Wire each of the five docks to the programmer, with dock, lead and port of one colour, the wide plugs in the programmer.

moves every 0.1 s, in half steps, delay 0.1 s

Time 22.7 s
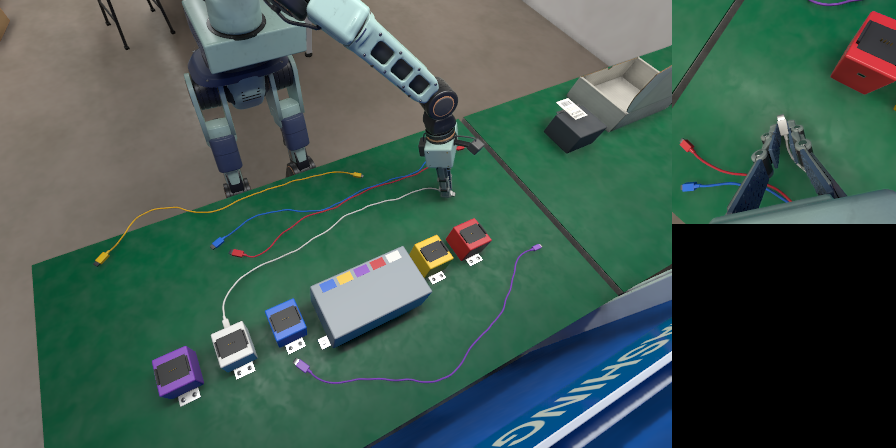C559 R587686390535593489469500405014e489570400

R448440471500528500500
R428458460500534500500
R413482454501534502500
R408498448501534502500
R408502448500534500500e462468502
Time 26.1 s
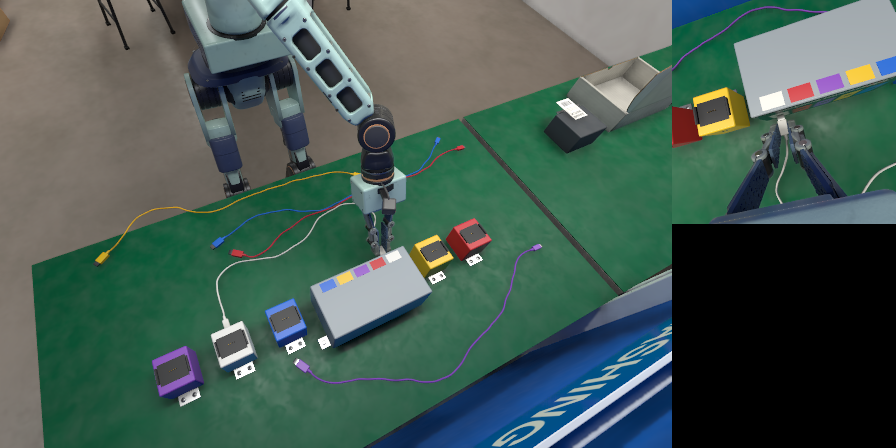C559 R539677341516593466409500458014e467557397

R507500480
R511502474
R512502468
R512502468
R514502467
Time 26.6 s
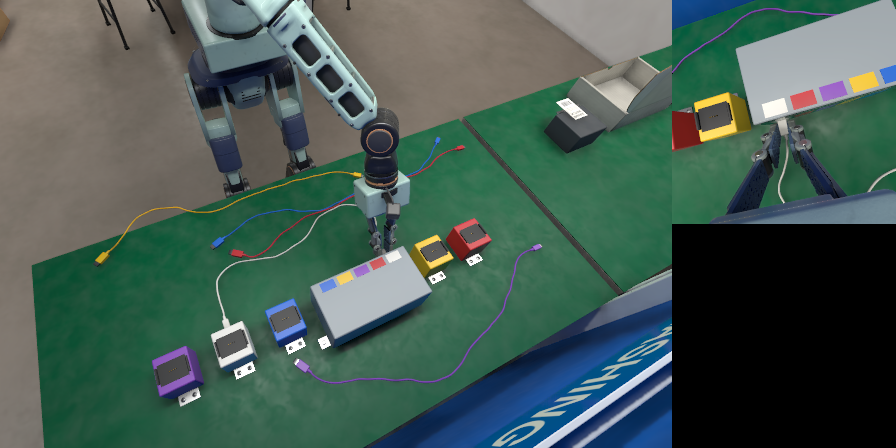C559 R541677339515593468409500457014e467560395

R513502470
R507502480
R503502489
R499502498
R496502502
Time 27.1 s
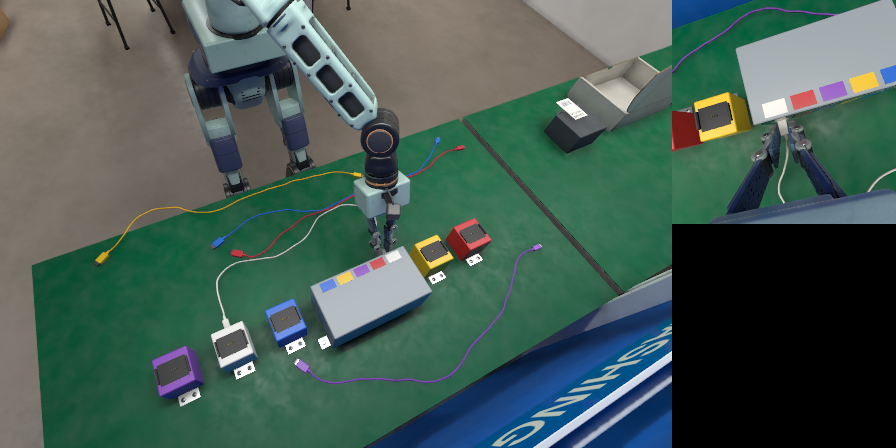C559 R540677339516593467410500457014e467559396

R496500502
R496500502
hold
hold
R497500504500500500513
hold
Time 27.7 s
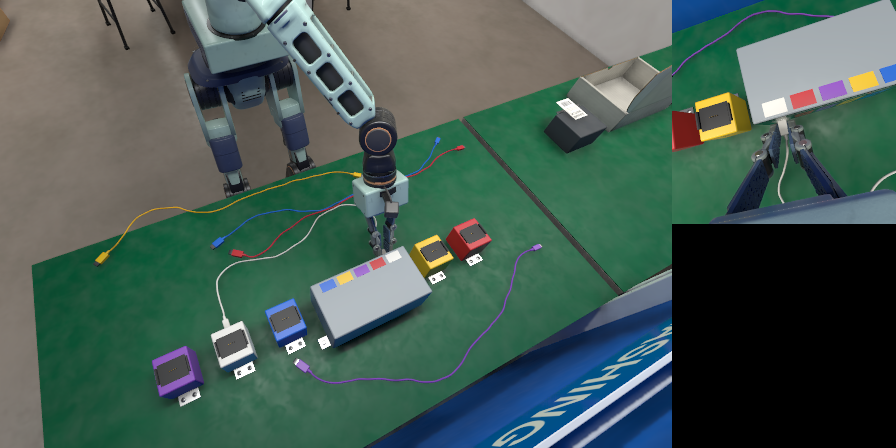C559 R540678339517592466410501457014e467558396

hold
hold
hold
hold
R494482515
R492464532500496500500
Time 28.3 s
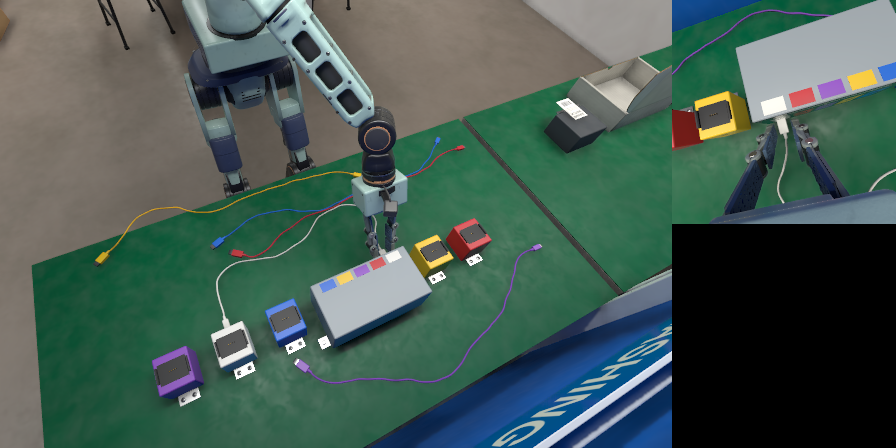C559 R540678340517592466409501457027e467557396

R505462552500482500500
R525474566501470502500
R538488573501464502500
R546496571500464500500
R548502567500464500500
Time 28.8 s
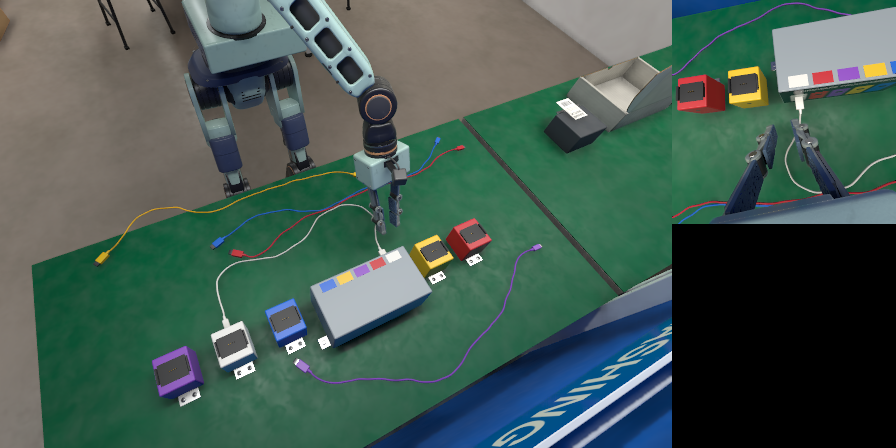C559 R544670354523593470419500441027e464548401

R549504569500462500500
R549506569500462500500
R551504568500462500500
R550504566503462501500
R550506566503462501500
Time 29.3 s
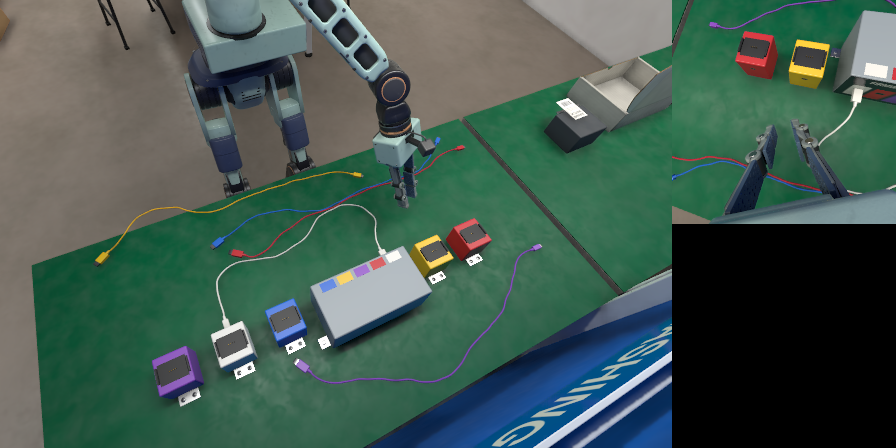C559 R557671373532592479445499416027e468549401

R550506566500464500500
R551504568499464498500
R551504568502462499500
R550504566502462499500
R549504564500464500500
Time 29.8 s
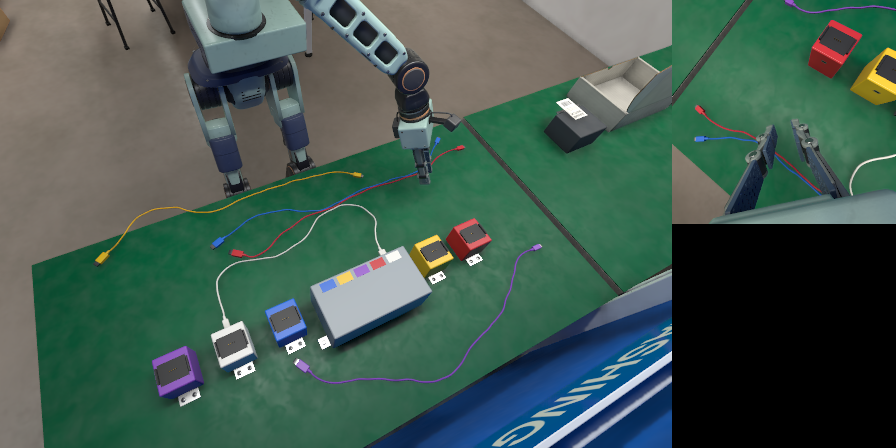C559 R571672392537593492478500402027e473555399

R551504568500462500500
R552504565502462499500
R552504565502464499500
R553504567499464498500
R551504564499464498500
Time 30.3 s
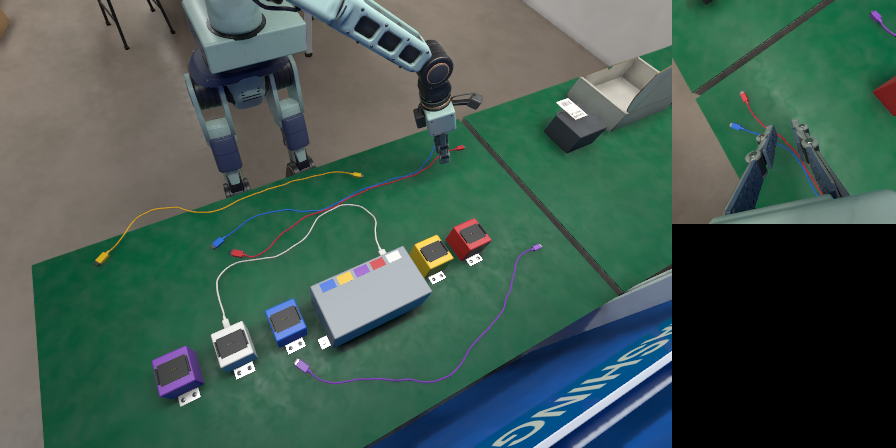C559 R583673409537593504510500401027e481565398

R545504557500468500500
R538502548500476500500
R526502536501486497500
R517500523
R508500511500500500500
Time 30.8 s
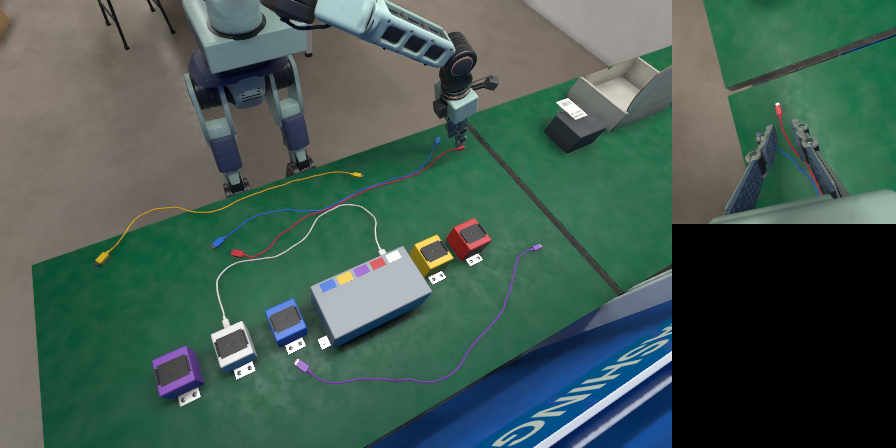C559 R595674426535593515539500408027e491574400

R507500508
hold
R501502502
hold
hold
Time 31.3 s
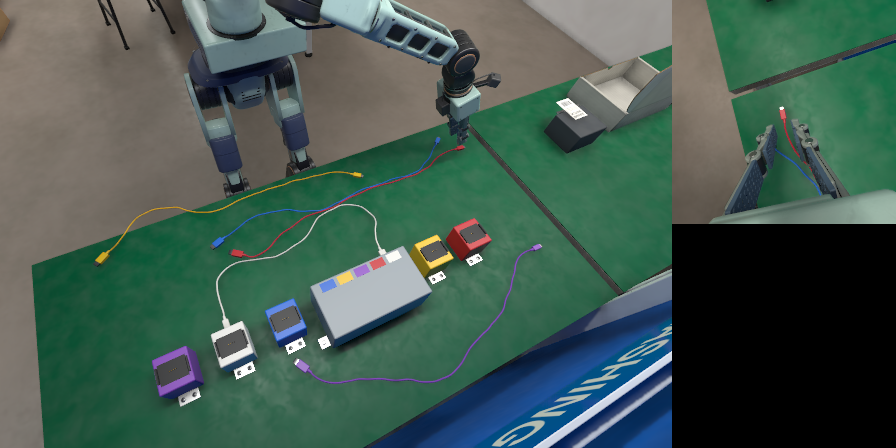C559 R597674428535593515539500408027e492574401

hold
R515514506
R527532512500504500500
R530546513
R523546508499504498500
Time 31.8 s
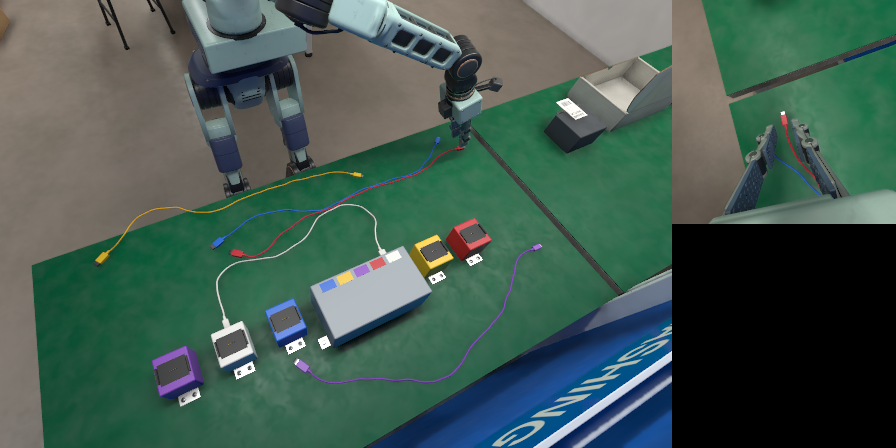C559 R601679430535593514537500407027e496576403

R511538503
R504526503
R500516500
R499510498
hold
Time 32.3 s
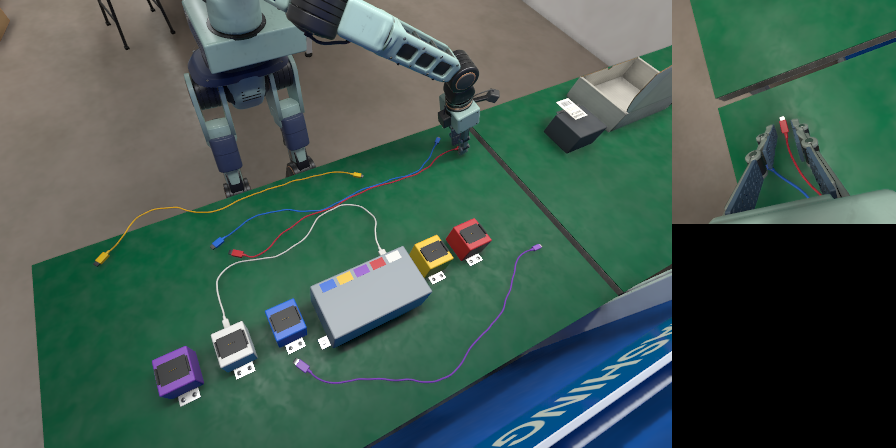C559 R603687430536592513536500407027e500582404

hold
R500502500500500500473
hold
hold
hold
hold
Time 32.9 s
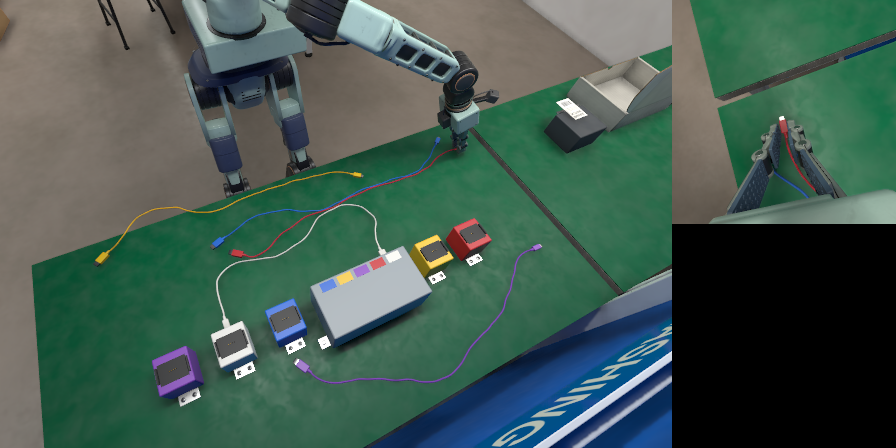C559 R603688430536592514536500407014e500582404

hold
hold
hold
hold
hold
R498476496500504500500
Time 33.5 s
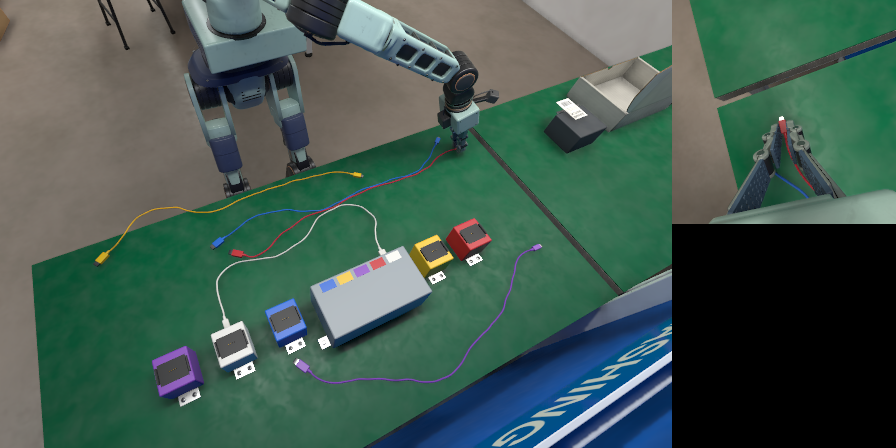C559 R603688430536592513536500407010e500582404

R496454493500510500500
R492446486500520500500
R488454479501532502500
R483464468501536502500e482452505
R478476460500536500500
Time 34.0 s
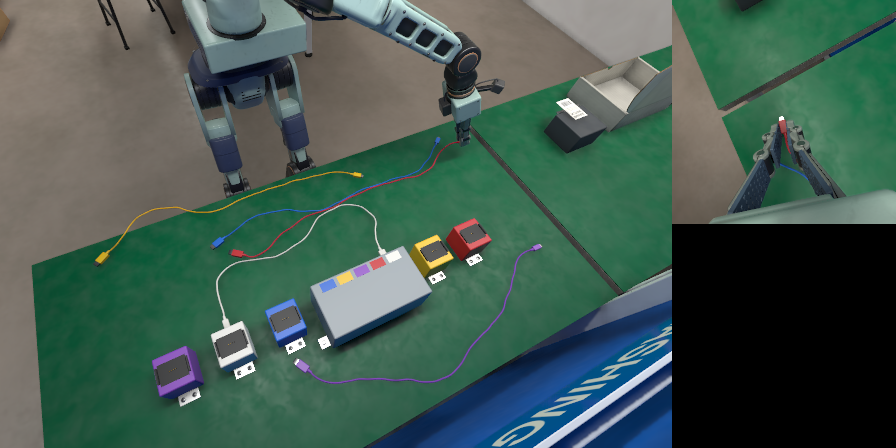C559 R601676427538592507518500402011e497572405

R476486452500536500500
R476492452500536500500
R475498450500538500500
R474500453500538500500
R474502453498536501500
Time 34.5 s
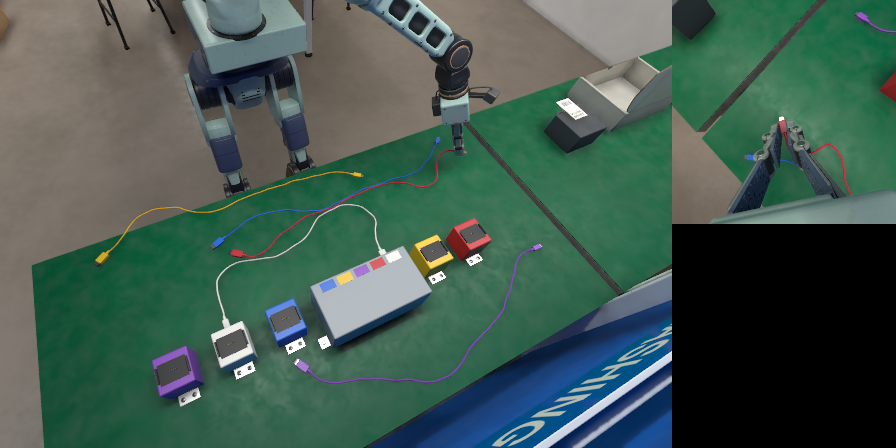C559 R594673413538592494483500402011e493562407

R476502452498536501500
R476502452500538500500
R476502452500536500500
R475502450498536501500
R478502451498536501500
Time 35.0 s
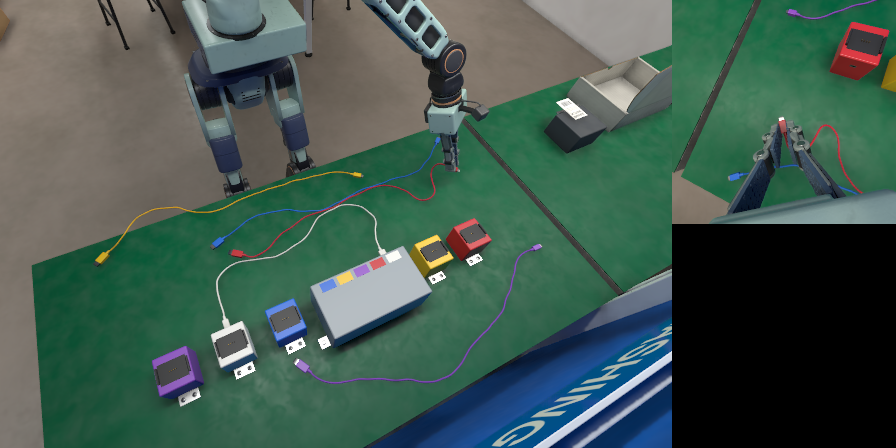C559 R588674400534592481450500413011e493556409

R479502452500538500500
R478502451500538500500
R478502448500536500500
R481506449500536500500
R486508449498536501500
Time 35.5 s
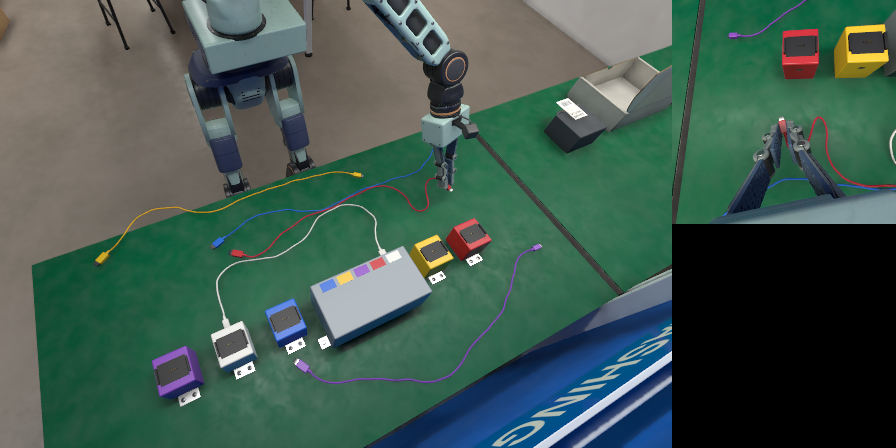C559 R582675386525592470423500436011e494555411

R495510448498534501500
R507512451500526500500
R516512455500514500500
R518508465
R513502477497502499500
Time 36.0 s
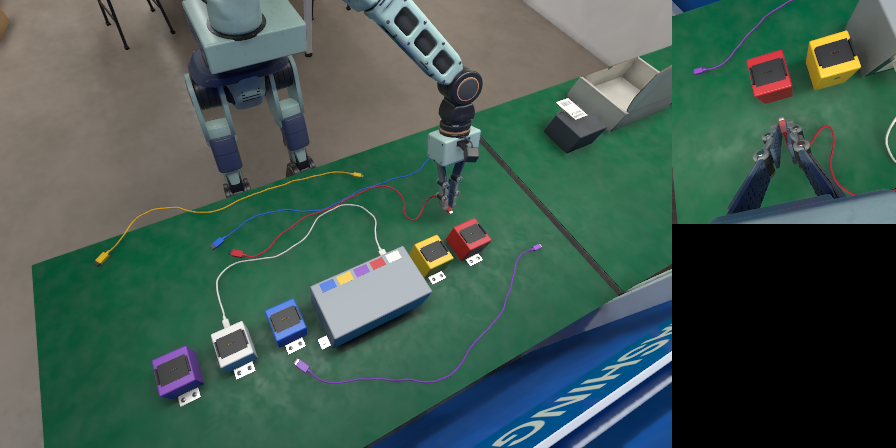C559 R582677373517592465410500456011e498563410

R507500487
R504498491
R502500495
R501500497
R502500499502500499500
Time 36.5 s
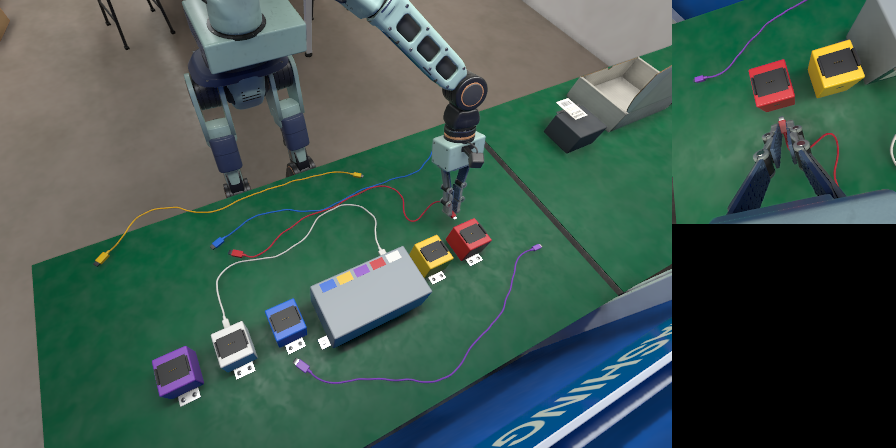C559 R585678369517592464410499456011e499566409

hold
hold
hold
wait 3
R503500489497500499500
R507500480495500498500
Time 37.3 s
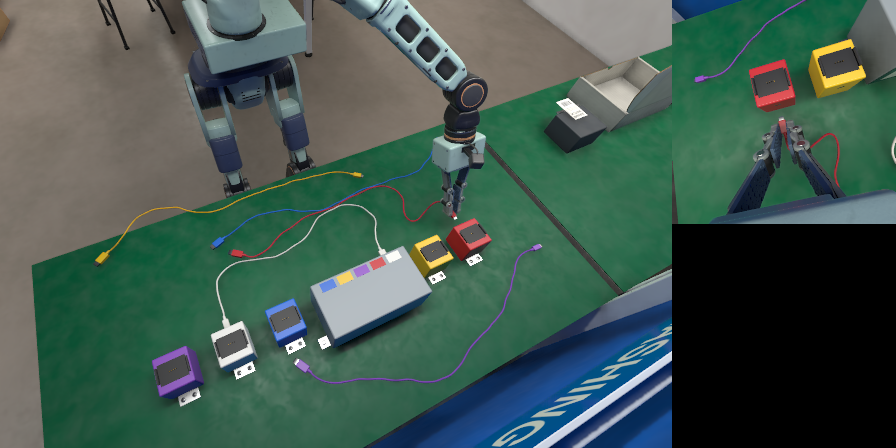C559 R585678369517592465410500456011e499566409

R508500482
R508500486497500499500
R507500487
R504500491
R506500490
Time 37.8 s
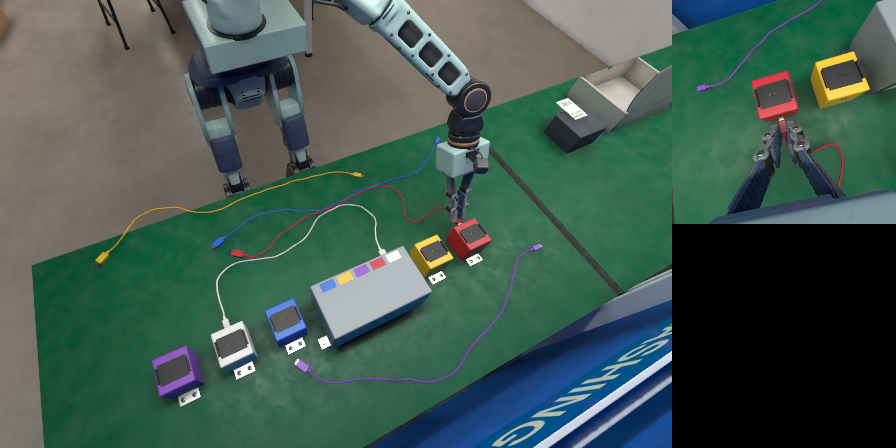C559 R587678365518591462410499456011e500568409

R506500485
R507500480
R511500474
R514500467
R516500462
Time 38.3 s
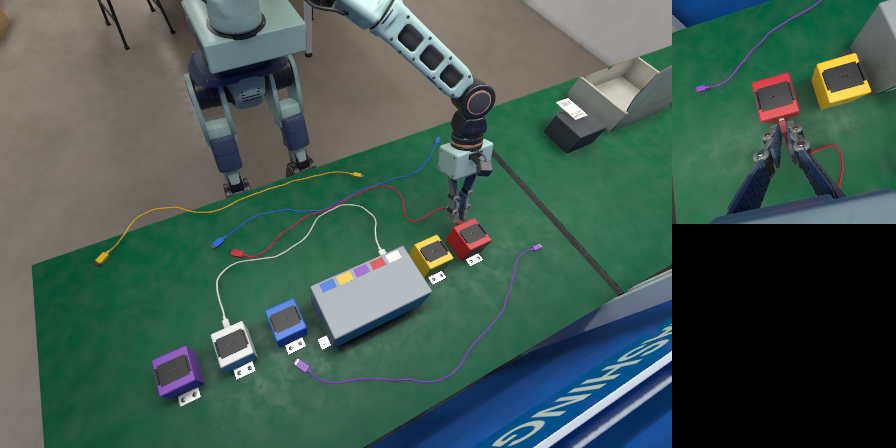C559 R587678364516592464410499456010e501571408

hold
R511502471
R507502480
R502502492
R499502498
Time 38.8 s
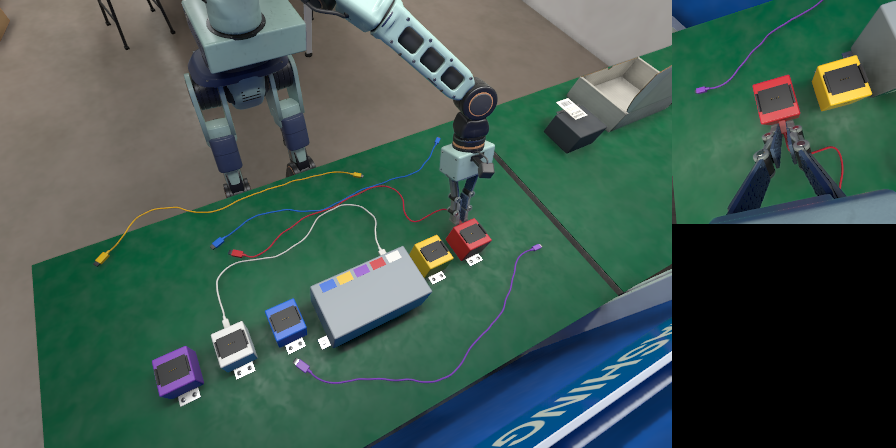C559 R588678363517592464410499456010e501572408

R496500502
R495500503
hold
hold
R496500505501502502516
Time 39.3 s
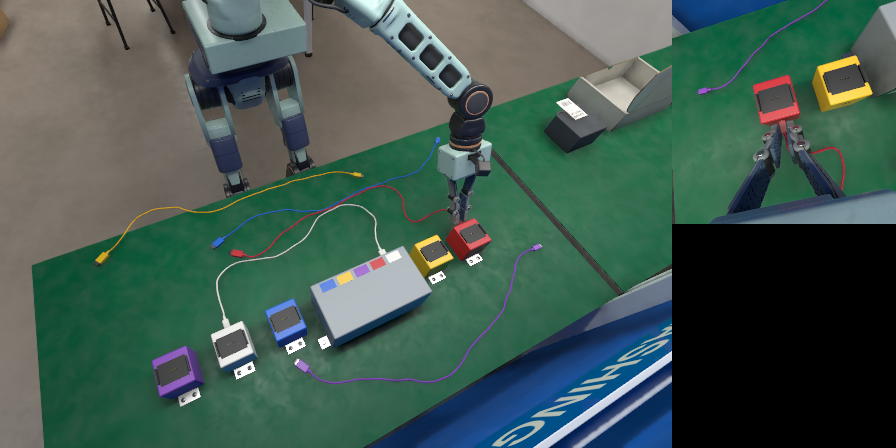C559 R588678363518591462410500456011e501569409

hold
R497500504500500500500
hold
R499500498
hold
hold
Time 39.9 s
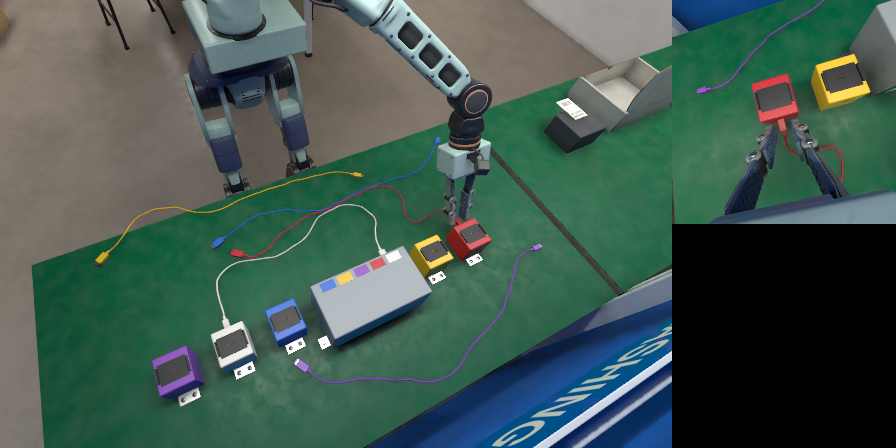C559 R587678364518591462410500457027e500569409

hold
R492480514500502500500
R479462525500506500500
R460462519500518500500
R440476508501530502500
R429486495503536501500
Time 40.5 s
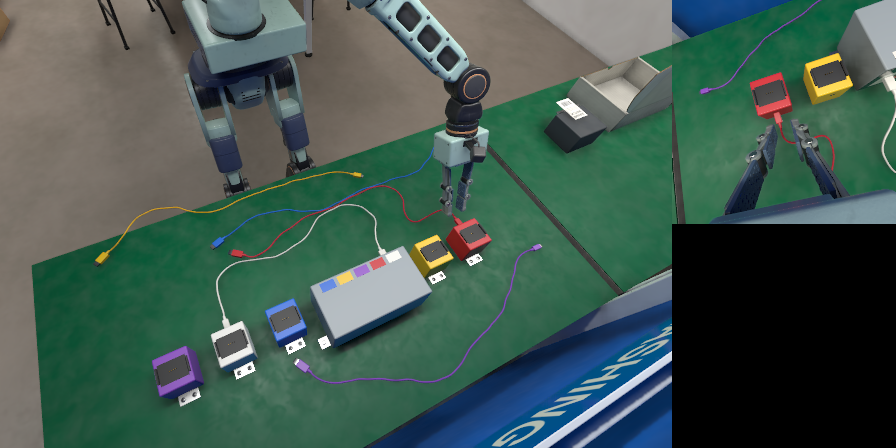C559 R582672367516591461407500463027e498561410

R428494489503538501500
R431500486501538502500
R431504483501540502500
R431502483503540501500
R429502482503538501500
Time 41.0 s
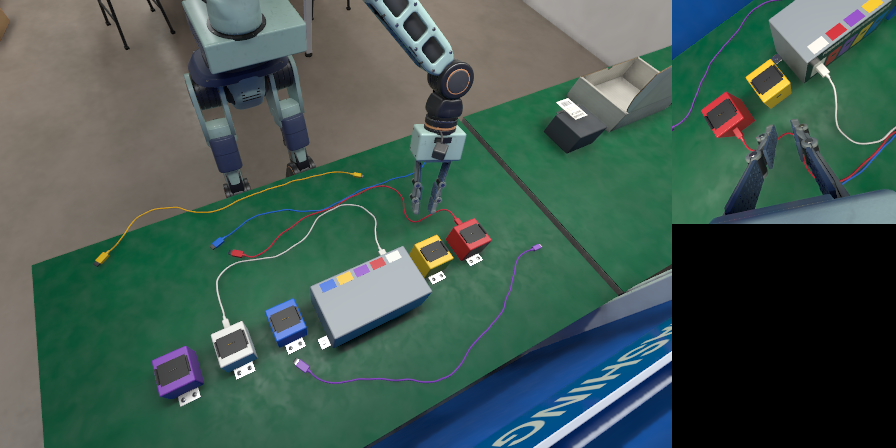C559 R563670364501591459400500497027e493554411

R429504482501538502500
R431504483501538502500
R430504484500538500500
R431502483500538500500
R428502480501538502500
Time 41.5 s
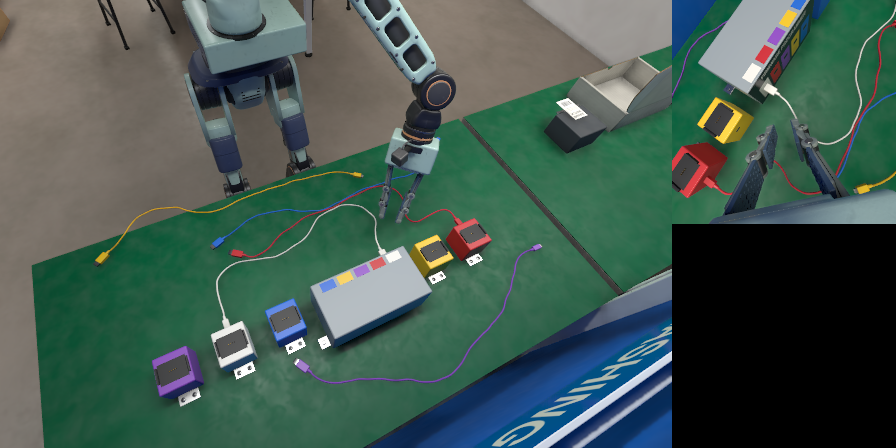C559 R544671359487592462406500533027e489551410

R430504481503538501500
R430504481502538499500e473500483
R429502482500538500500e473500483
R430504484500538500500
R429504482502538499500
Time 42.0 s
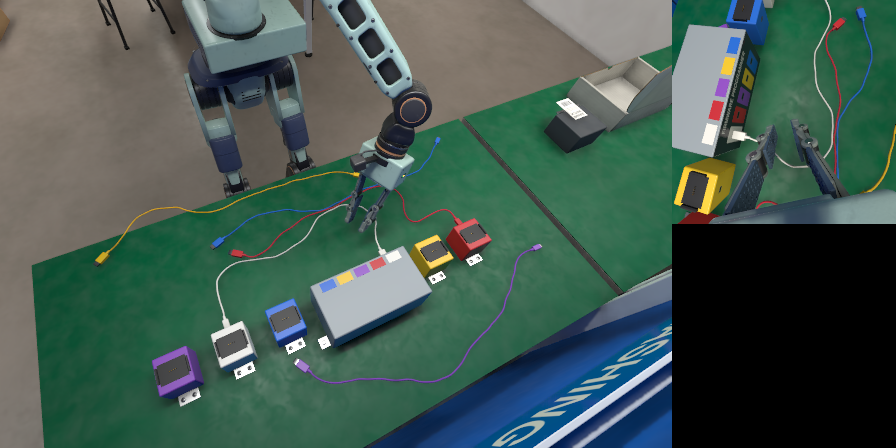C559 R525672354475592470424500565027e482550406

R430502481502538499500
R428502480500538500500
R428504480500538500500
R429502482502538499500
R429502482502538499500
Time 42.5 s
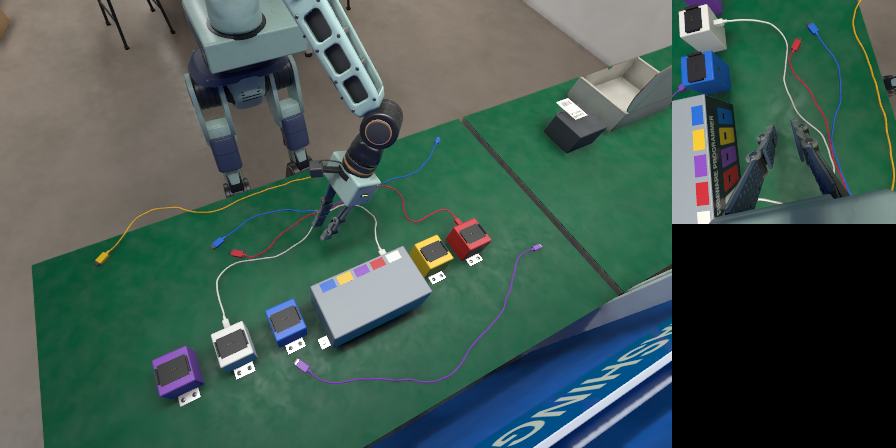C559 R505672348467593482452500588027e475551403

R429504482500538500500
R428504480500538500500
R428502480500538500500
R429502482500538500500
R429502482500536500500
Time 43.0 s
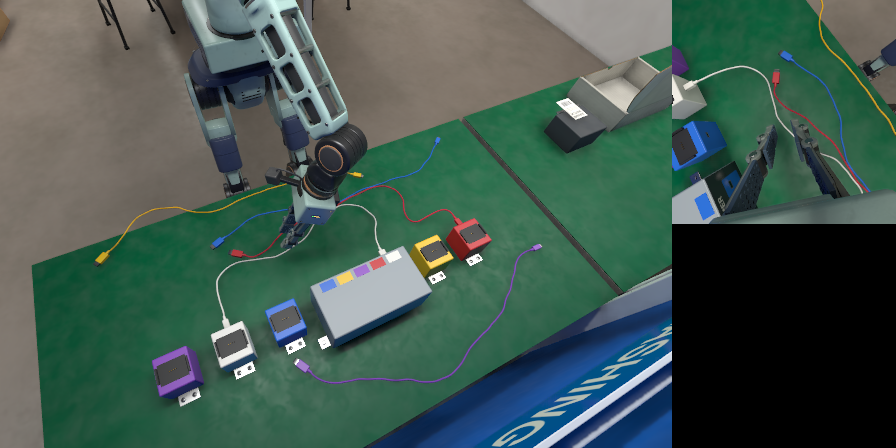C559 R485673342463593495487500599027e466553399

R433504482499534498500
R439504485499528498500
R453502489500518500500
R471500493500508500500
R485500497
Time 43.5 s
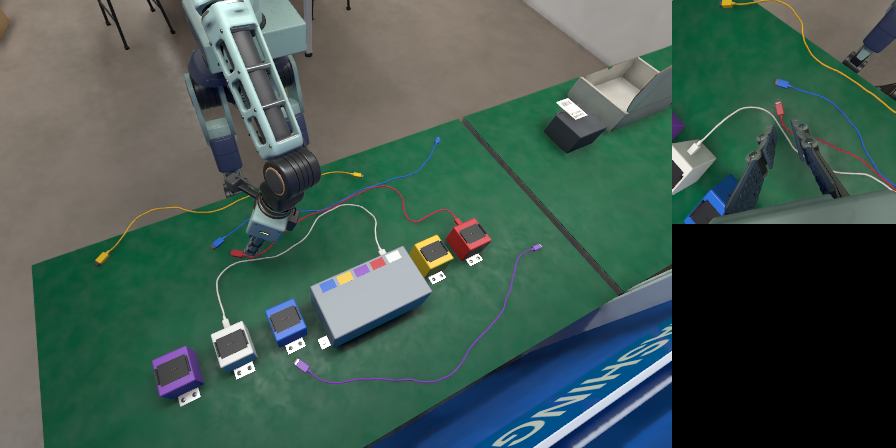C559 R468674338465593506515500599027e458555395

R489500497
R494500497
hold
R498500501
hold
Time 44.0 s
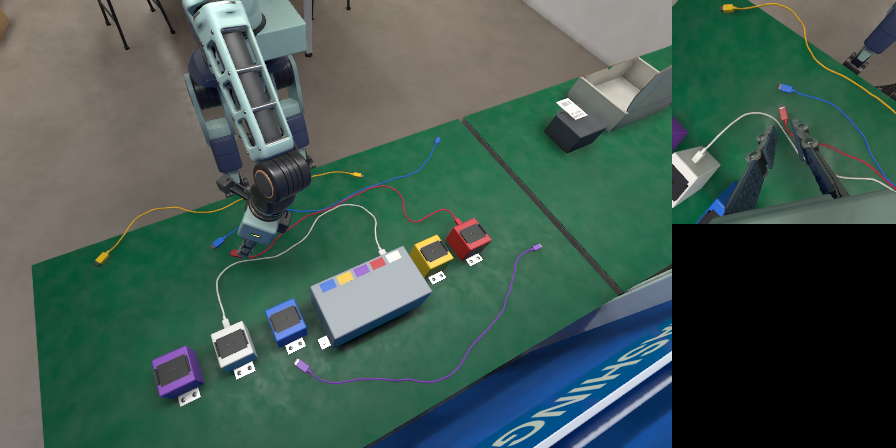C559 R465674337465593506516500599027e456556395

hold
hold
R486510503500500500493
R468520508
R456532511
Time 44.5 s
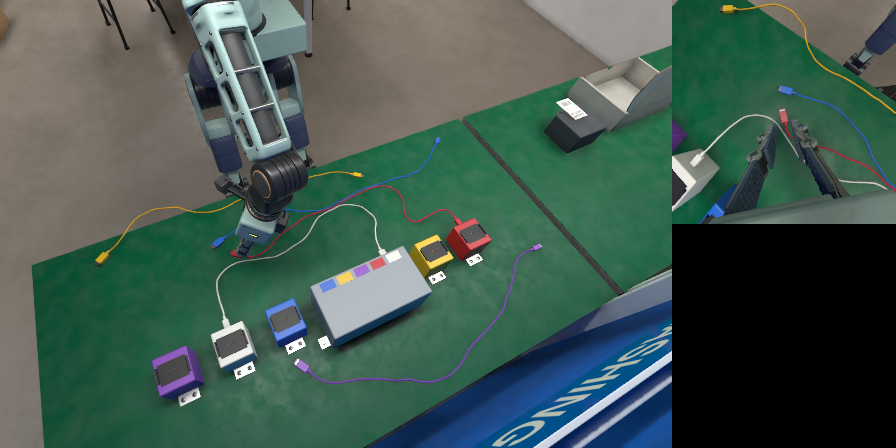C559 R463676338464593506516500599021e456555395

R456538511500502500500
R468540508
R484536504
R494526501
R500518500
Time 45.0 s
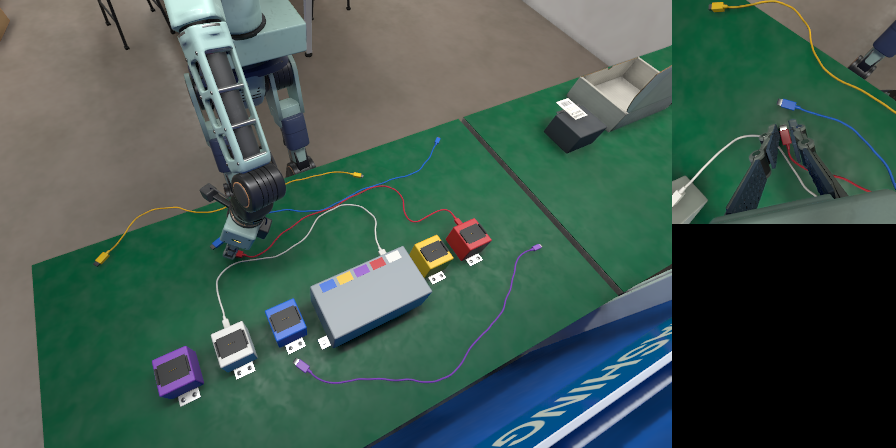C559 R455685340464593506517500599020e452558393

R502512499
R500508500
R500504500
hold
hold
R500504500500500500490
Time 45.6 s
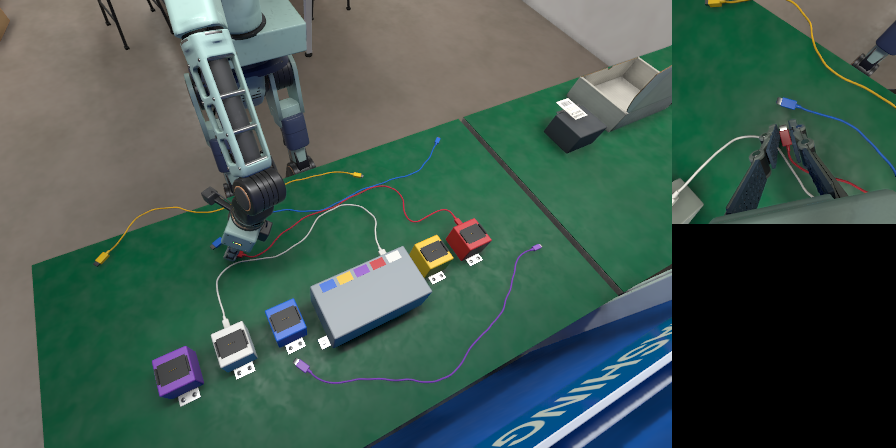C559 R455687339464593506517500599020e452560392

R500504500500500500490
R500502500500500500491
R500502500500500500492
R500502500500500500492
R500502500500500500493
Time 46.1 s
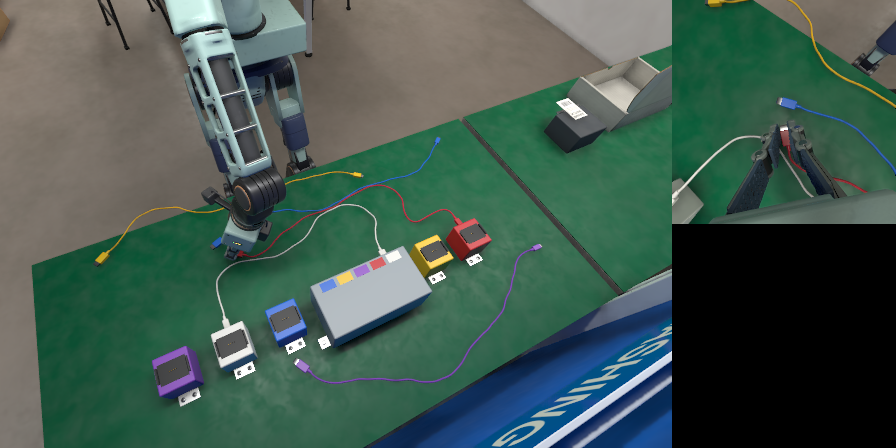C559 R455687339464593506517500599014e452560393

hold
hold
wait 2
R499492510
R496484518
R495488521
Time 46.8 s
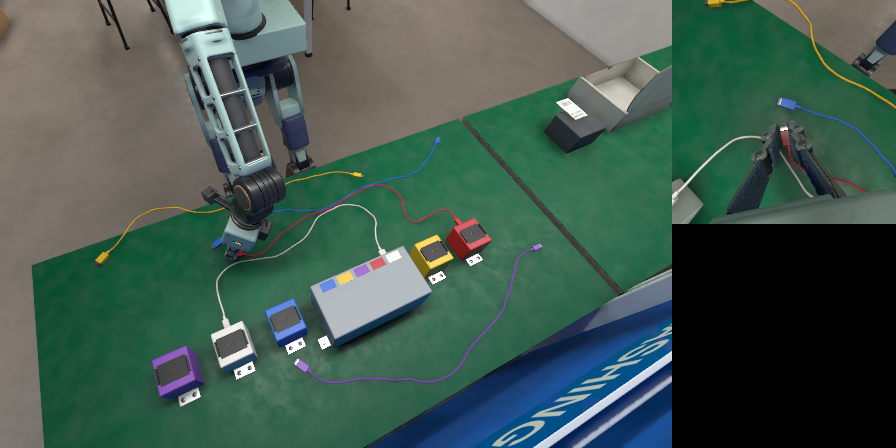C559 R454687340464593506517500599014e452559393

R497502520503500501500
R498510513503500501500
R498510505
hold
R500502500
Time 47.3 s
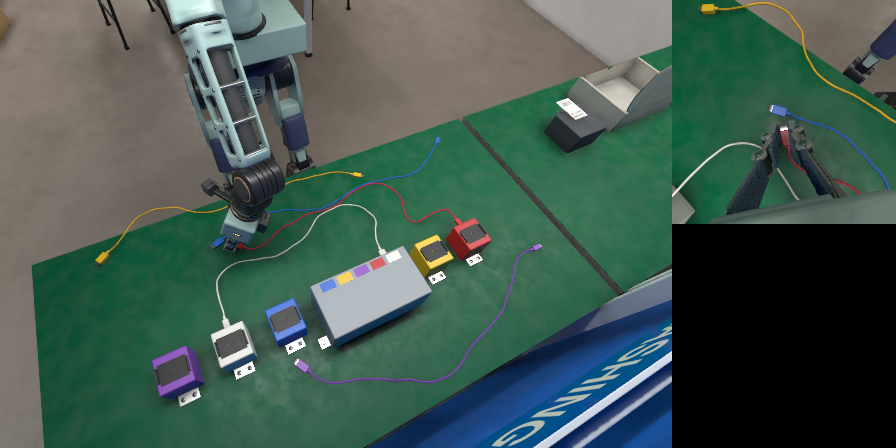C559 R453687344464593506517500599014e452557394

hold
hold
R502500499500500500513
hold
R500500500
